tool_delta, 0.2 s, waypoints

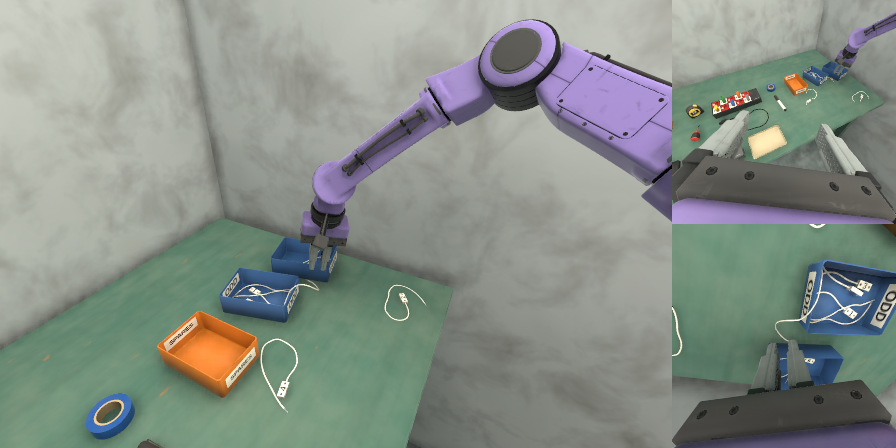R -39 453 593, -17 98 11, -98 -16 -9, 15. L 39 138 -57, -53 52 67, 84 19 51, 94. Camera 540, 0 51 86, 100 0 0

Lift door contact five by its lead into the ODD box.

R499496523509508483500 L500500500
